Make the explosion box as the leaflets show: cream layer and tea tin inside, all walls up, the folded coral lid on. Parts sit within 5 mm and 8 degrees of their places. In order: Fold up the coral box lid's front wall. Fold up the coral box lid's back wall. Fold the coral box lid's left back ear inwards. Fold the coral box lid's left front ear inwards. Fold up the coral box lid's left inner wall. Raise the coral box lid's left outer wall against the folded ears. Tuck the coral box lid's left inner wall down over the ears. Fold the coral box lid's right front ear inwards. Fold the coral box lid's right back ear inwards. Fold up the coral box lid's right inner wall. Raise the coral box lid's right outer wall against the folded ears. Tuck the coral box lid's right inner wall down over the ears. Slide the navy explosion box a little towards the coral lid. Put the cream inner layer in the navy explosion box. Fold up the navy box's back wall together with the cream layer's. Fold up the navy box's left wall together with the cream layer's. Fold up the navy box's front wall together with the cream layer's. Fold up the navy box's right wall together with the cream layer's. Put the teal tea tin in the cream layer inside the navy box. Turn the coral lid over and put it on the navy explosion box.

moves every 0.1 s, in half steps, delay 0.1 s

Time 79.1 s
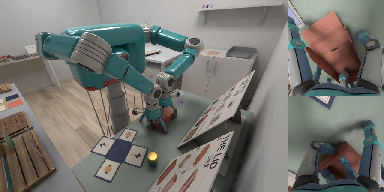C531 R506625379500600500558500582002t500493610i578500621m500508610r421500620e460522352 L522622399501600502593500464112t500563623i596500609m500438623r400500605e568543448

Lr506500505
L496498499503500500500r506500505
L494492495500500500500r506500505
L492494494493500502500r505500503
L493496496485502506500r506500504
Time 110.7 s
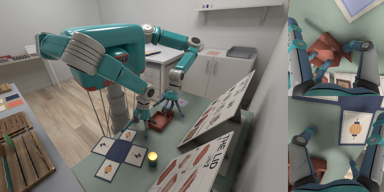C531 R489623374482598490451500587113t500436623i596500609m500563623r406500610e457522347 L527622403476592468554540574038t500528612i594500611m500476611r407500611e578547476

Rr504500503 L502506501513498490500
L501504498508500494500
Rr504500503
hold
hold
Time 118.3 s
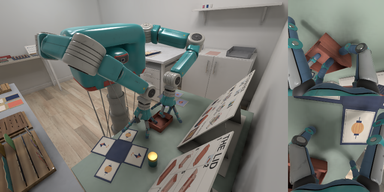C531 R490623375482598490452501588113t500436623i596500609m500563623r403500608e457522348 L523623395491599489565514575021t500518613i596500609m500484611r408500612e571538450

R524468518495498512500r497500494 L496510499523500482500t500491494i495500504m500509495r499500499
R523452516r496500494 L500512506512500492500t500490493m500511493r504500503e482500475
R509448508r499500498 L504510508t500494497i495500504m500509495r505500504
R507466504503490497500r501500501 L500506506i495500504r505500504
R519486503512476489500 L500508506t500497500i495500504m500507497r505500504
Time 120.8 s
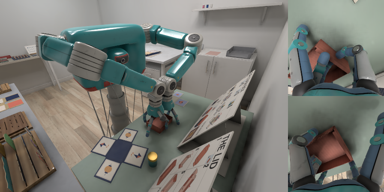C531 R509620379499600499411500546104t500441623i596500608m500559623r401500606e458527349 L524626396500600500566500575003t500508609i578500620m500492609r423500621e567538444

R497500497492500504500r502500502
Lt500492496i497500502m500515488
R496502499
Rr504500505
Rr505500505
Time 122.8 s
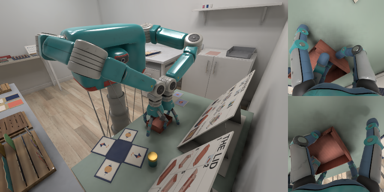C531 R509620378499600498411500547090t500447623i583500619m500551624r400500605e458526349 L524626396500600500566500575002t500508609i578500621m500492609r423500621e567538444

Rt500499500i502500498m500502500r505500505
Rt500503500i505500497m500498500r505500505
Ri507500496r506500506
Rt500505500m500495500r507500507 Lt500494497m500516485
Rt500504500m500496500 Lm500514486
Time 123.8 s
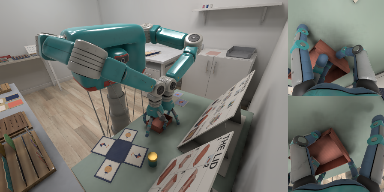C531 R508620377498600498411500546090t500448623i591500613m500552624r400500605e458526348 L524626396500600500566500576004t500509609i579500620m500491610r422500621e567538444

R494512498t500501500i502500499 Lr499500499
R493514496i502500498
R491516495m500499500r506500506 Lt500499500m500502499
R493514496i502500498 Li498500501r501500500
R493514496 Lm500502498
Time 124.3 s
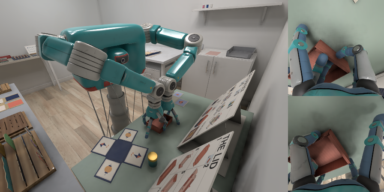C531 R508622377499600498411500546091t500448623i592500612m500552624r397500601e457527348 L524626396500600500566500576004t500509609i579500620m500491611r422500620e567538444

Rr508500508 Li498500502
Rr508500508 Lr502500501
R494510500 Lm500503498
hold
Li497500501
Lr502500501
Ri502500498r507500508
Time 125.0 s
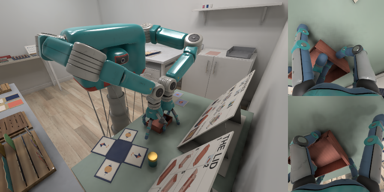C531 R508622376499600499411500546090t500448623i592500612m500552624r396500600e457527347 L524626396500600500566500576004t500509610i579500621m500491610r422500620e567538444

R497502503m500500499 Lt500499499m500503497
R500494506t500499500m500501500 Lr503500501
R502490510499500502500t500495500m500506500r506500507 Lr503500502
R505492509509500495500t500498500m500502500r506500506 Lt500500499m500502498
R503492505519500490500t500493500m500508500r506500506e481504479 L499500502t500501500
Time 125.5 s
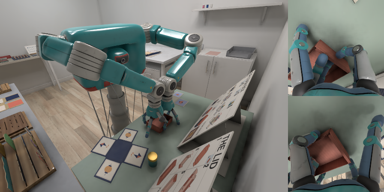C531 R508621378501600502412499547097t500445623i590500614m500555623r401500606e456527346 L524626396500600500566500576004t500509609i579500620m500492609r422500621e567538444

R502488504523500488500m500506500r503500503 L500494503t500501500m500501498
R497474497516500490500r499500499 L502494507i496500502r503500501
R488460490r499500499 L505496512
R470460470 L511498517i499500501m500501499r500500499
R451472446t500503500i506500495m500499500 L515498520t500502500m500499500r498500499
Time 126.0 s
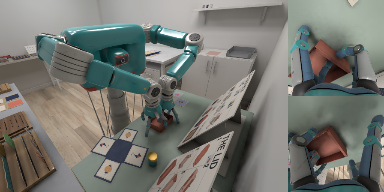C531 R506614375507599514411500547107t500440623i590500614m500560623r405500610e447524338 L526625398500600500566500576005t500510609i576500622m500491608r425500622e568537446

R427482447499522507500t500505500m500497500e444466461 L508498512t500507501i507500496m500493501r491500495e507500511
R406486466494552516500t500502500m500500499 L500498503t500505501i509500495m500495501r489500495e500498500
R396484478490568521500t500503500m500496500 L497492500t500507502i517500489m500491502r486500492
R395484479490570521500m500496500 L497484500t500504501i512500492m500494502
R394482477492572522500m500495500 L498456499i508500493r491500493
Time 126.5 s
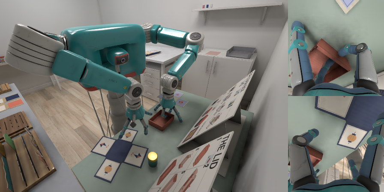C531 R481610365499600507441494581099t500444623i596500609m500557623r405500610e433513330 L527624399500600500566500575021t500518611i591500613m500483610r411500614e569535447

R393484478492572522500t500504500m500495500 L500424500t500499500i504500496m500499501r493500495
R395484479492574522500t500508500m500495500e443470484 L521438528496510505500t500499500r495500496
R395484479492572522500t500504500m500495500e443470486 L550478565492526509500i502500498
R403488479490568521500t500508500m500495500 L570506588493534512500r499500499
R415500480492562519500t500507500m500494500 L572512589493536512500i502500498
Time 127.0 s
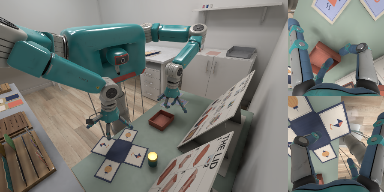C531 R452606358483598506507495600085t500451623i596500609m500550623r405500610e417505326 L536614410494600496576507564022t500518611i591500613m500482611r404500609e578527464

R435524482494550516500t500507499m500488495 L569512589491536511500
R463548485497534510500t500506497m500488494 L570510588491534511500i504500497
R486542491498518506500t500507494m500487490 L551506564494524508500
R495518496t500510492m500487492 L521502528
R500500497500502500500t500512491m500488494 Li503500497
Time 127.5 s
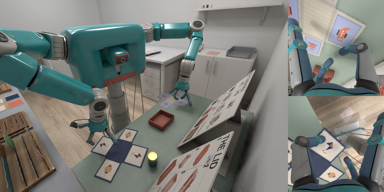C531 R443615355477597508535500594055t500464618i596500609m500532614r405500610e413511324 L550617428484598492589517543022t500518611i593500611m500482611r404500609e583524488

R500498500t500510493m500489497 L498498499500500500500i503500497
Rm500493499 Li503500497
Rt500503499m500494500 Li502500498
Rt500503500m500495500
Rt500505500m500496500 L497496500
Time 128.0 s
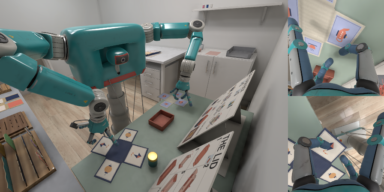C531 R443615355477597509535500594033t500474611i596500609m500521612r405500610e413511324 L550617428484598492589517543022t500518611i592500612m500482611r404500609e583524488

Rt500506500 L496496502i502500498
Rt500505500m500498500 Li504500496
Rt500504500 L499498502
Rt500500499m500497498
Rt500499500m500500499
R500498500t500501500m500501500r498500498
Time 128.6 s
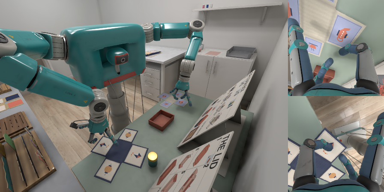C531 R443615355477597509535500594023t500480611i596500609m500517610r405500610e413511324 L550617428484598492589517543022t500518611i592500612m500482611r404500609e583524488

R504500498498498499500m500501501
R507508498
R504526498
R500538500
R496532502e513522500
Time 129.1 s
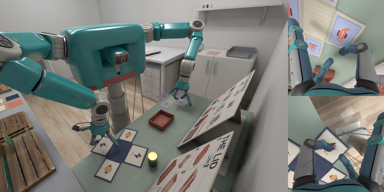C531 R444620354477597508534500594022t500482611i596500609m500518611r406500610e415515323 L550617428484598492589517543022t500518611i592500612m500482611r404500609e583524488

R492520504 Le500496494
R492510504
R495508503r498500498
R498506512
R501504524
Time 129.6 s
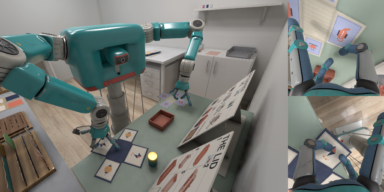C531 R443623355479598507535500594022t500482611i596500609m500518611r401500606e416516323 L550617428484598492589517543022t500518611i592500612m500482611r404500609e582523487

R502502535
R499500541r501500501
R500500537r502500502
R502496525
R508484512r503500503
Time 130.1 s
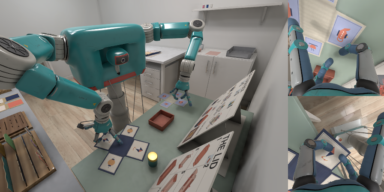C531 R444623363479597507535500594022t500482611i596500609m500518611r400500605e420518325 L550617428484598492589517543022t500518611i592500612m500482611r404500609e582523487

R513466500
R510446498r502500502
R513440506500504500500r500500499
R548460524500518494500e521478510
R580482541499530489500e553496518
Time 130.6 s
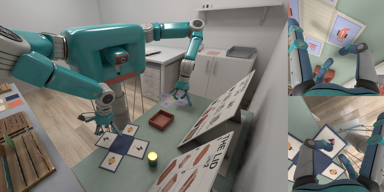C531 R451612365480598509540500592022t500482611i596500609m500518611r406500610e421510326 L550617428485598492589517543022t500518611i592500612m500482611r404500609e582523487

R595492549499534486500r497500497e559510520
R595492549499534486500r497500497e560512525
R592492549499534486500
R594492547499534486500
R592494549497536487500
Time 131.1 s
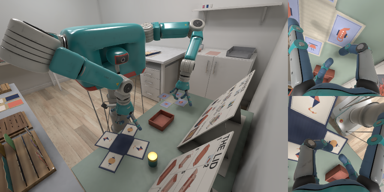C531 R477610379496599512567494574022t500482611i596500609m500518611r407500611e438513333 L550617428484598492589517543022t500518611i592500612m500482611r404500609e582523487

R594492547499536486500
R594492547497534485500e559508545
R592492549497534485500
R594492550499534486500
R582490543499530489500
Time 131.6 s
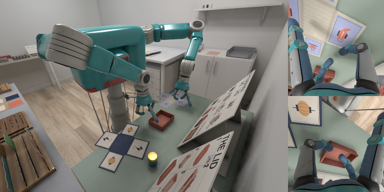C531 R504609391512599508586485549022t500482611i596500609m500518611r407500611e454517345 L550617428484598492589517543022t500518611i592500612m500482611r404500609e583524488

R543496523499518492500
R512498507
hold
hold
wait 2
B500500505
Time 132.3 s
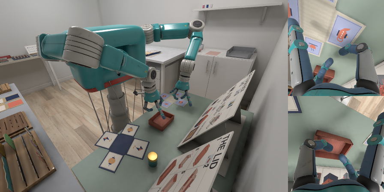C531 R510608394516598507589482542022t500482611i596500609m500518611r407500611e457518348 L550617428484598492589517543022t500518611i592500612m500482611r404500609e583524488

B500500518
B500500535
R499496504 L499496504 B500501550
L500498503 B500503559
L502500501 B500504566
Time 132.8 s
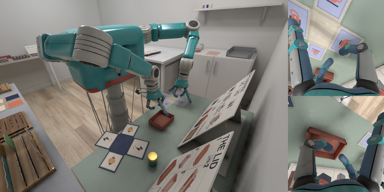C531 R515608402516598509584482552022t500482611i596500609m500518611r407500611e470518349 L551616439486598491583517553022t500518611i592500612m500482611r404500609e575524505

B500506568
B500509565
R502498501 B501511557
L500498500 B501513547
R500498500 B500515532
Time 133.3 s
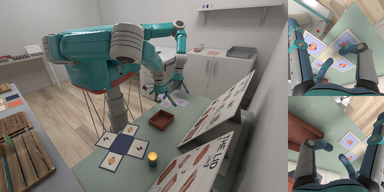C531 R524608418513598512569482571022t500482611i596500609m500518611r407500611e492518356 L550617463488598487568517571022t500518611i592500612m500482611r404500609e558524532

L498496499 B500517518
R496496499500500500500
hold
L500498500
hold
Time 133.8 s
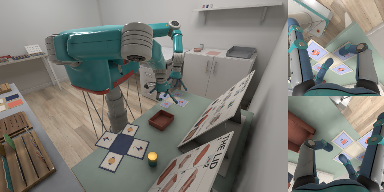C531 R524608421512598513566483573022t500482611i596500609m500518611r407500611e494518357 L549617467489598487565517574022t500518611i592500612m500482611r404500609e555524535

hold
hold
hold
hold
hold
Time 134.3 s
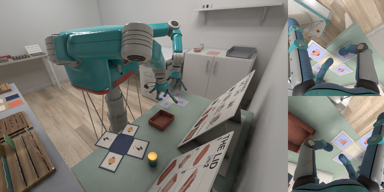C531 R524608421512598513566483573022t500482611i596500609m500518611r407500611e494518358 L548617467489598487565517574022t500518611i592500612m500482611r404500609e555524536

hold
R502528510 L521512497e504502485 B500500500
R506556518 L543526492
R503566524500498500500 L549534491
R508568515 L548534486
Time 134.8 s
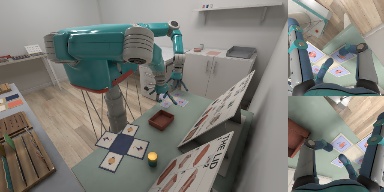C531 R524616425512598513565483574022t500482611i596500609m500518611r407500611e495525363 L553621468489598487564517575022t500518611i592500612m500482611r404500609e555526533

R509552508 L532530487
R500530506 L506522492
R498512506 L493512496
R502502507
R505500507 L494500498
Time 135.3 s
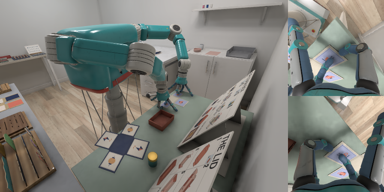C531 R526627426512598513565483574022t500483610i596500609m500518611r407500611e496533366 L559627464489598487565517574021t500517610i592500612m500482611r404500609e557531529

R505500507 L494500498t500501501
Rt500499502 Lt500501502
R502498504 L496498499
R502492504 L496494499
R502486504 L494488498
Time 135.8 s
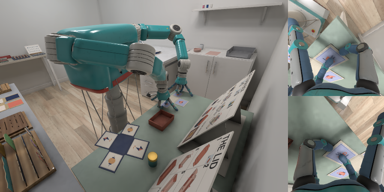C531 R527626427511599513565483574023t500481611i596500609m500518611r407500611e496532366 L559627464489599487565517574022t500518611i592500612m500482611r404500609e557530528

R502480504e502484501 L494480498
R502472504t500503499e503480503 L495472496
R505470507e502478501 L492470494t500497499
R508470509t500504498 L491470492
R508470512t500505497 L489470488t500495497
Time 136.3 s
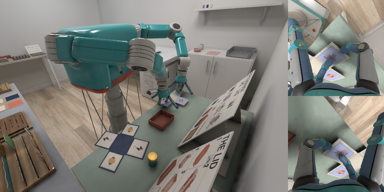C531 R528621427511599513565483574026t500479614i596500609m500518611r407500611e496528366 L558622463489599487565517574026t500522614i592500612m500482611r404500609e557527529

R508472512t500506497 L488474487t500494497
R511474515t500506497 L486476486t500494496
R511478515t500506497 L486480486t500493496
R510484513t500506497 L486486488t500493497
R508492512 L489492491t500494498
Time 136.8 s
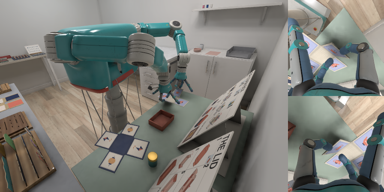C531 R530615430511599513565483574022t500482611i596500609m500518611r407500611e497525368 L556615460489599487565517574022t500518610i592500612m500482611r404500609e557524529

Rt500504499 L492498494t500496500
R502500504 Lt500498501
R495506496t500501502 L502508504t500500503
R491512489t500498503m500501500 L507514511t500502504m500499500
R488518487507500495500t500497504 L508520515495500506500t500504504
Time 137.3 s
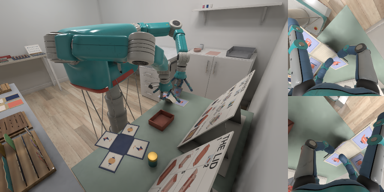C531 R530615430511599513565483574018t500486608i596500609m500518611r407500611e496525367 L556615461489599487565517574018t500514608i592500612m500482611r404500609e557524529

R486518486512500489500t500496503m500502500 L510522516488500511500t500505504m500498500
R483522483517500486500t500497502 L511524517483500514500t500504502
R483522483518500484500t500497501 L515522520482500516500
R488512490512500489500t500498500e490510471 L511512515487500510500t500501499
R494502498e498500493
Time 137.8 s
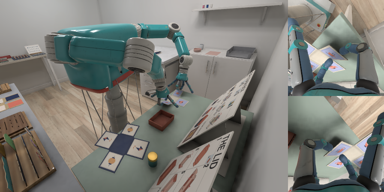C531 R527621426522594525562467571026t500481612i596500609m500520611r407500611e494529357 L559621465478594475562533571026t500520612i592500612m500480611r404500609e554530536

Rt500500499
hold
R500498500501500498500t500499500m500501500 L498498499499500502500t500501500m500499500
R503502503509498492500t500499500 L498502496492500506500
R506504505516496487500 L494508492487500512500
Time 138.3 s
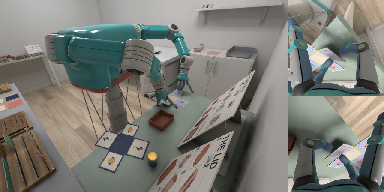C531 R527621426524593527561464570027t500480611i596500609m500520611r407500611e493530356 L560622464476593473561536570027t500520611i592500612m500480611r404500609e554531537

R511506512512498492500 L486510486489500509500
R517508520 L480508478e506506484
R519508524496500502500 L478506476503500497500
R518506523491500505500 L481504479509500492500
R513504516488500508500 L483504483511500491500
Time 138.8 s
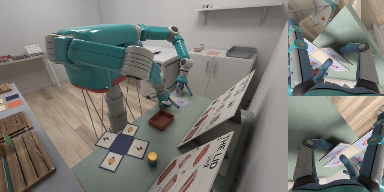C531 R531623430527591531559459569028t500479611i596500609m500521611r407500611e494533360 L555624459473591469560541569028t500521611i592500612m500479611r404500609e555533533

R508500512489500509500e510488535 L488500490509500492500
R503490505e508484522 L494490495507500495500
R500482503 L498482499
R499476502 L500476500
R497476500 L499476502
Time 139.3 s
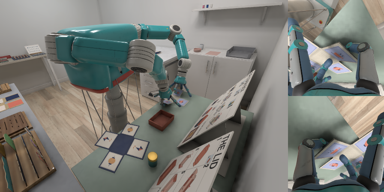C531 R533622432522594526561466571028t500479611i596500609m500521611r407500611e496529365 L554623457478594475562534571028t500521611i592500612m500479611r404500609e557530530

R500470500 L499470502
R500464500 L497462500
R497456500 L497456500
R497450500 L497452500
R500456500 L500454500
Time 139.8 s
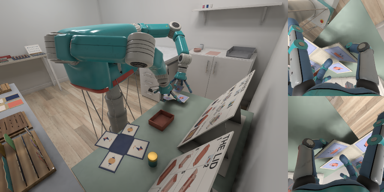C531 R533613432522594526561466571028t500479611i596500609m500521611r407500611e496522363 L554614457478594475562534571028t500521611i592500612m500479611r404500609e556524533

R500466500 L500464500
R500480500 L500480500
R499490502
L497498500
hold
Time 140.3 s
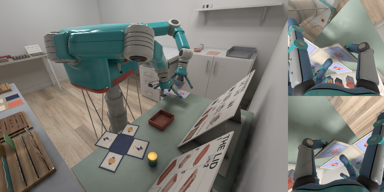C531 R533607432522594526561466571028t500479611i596500609m500521611r407500611e495519362 L554608457478594475562534571028t500521611i592500612m500479611r404500609e555522534

hold
hold
hold
hold
B500500498
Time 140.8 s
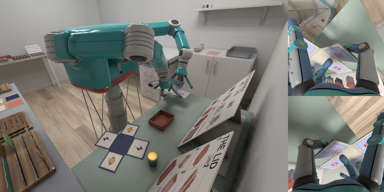C531 R533607432522594526561466571028t500479611i596500609m500521611r407500611e495519362 L554608457478594475562534571028t500521611i592500612m500479611r404500609e555522534

B500500495
B500500491
B500500488
B500499486
B500499484
